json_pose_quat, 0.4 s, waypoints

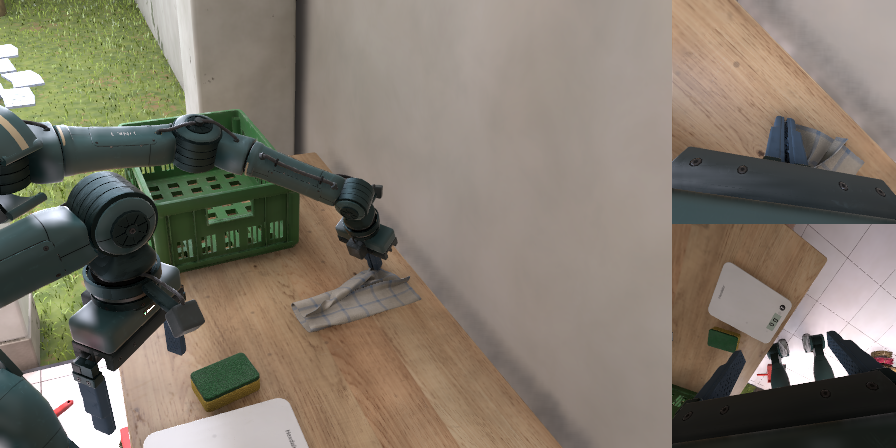R 480 2 261, 0 0 -100, 0 -100 0, 110. L 538 637 16, 12 40 -91, 97 -23 3, 2. Camera 827 -350 761, -30 79 -54, 92 39 5
{"right": {"position": [0.480, 0.002, 0.261], "rotation": [0.000, -1.000, 0.001, 0.000], "gripper": 0.110}, "left": {"position": [0.538, 0.637, 0.016], "rotation": [0.122, -0.766, -0.607, -0.176], "gripper": 0.002}}

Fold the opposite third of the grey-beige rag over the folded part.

{"right": {"position": [0.480, 0.003, 0.261], "rotation": [0.000, -1.000, 0.000, 0.000]}, "left": {"position": [0.542, 0.635, 0.016], "rotation": [0.129, -0.776, -0.591, -0.178], "gripper": 0.005}}
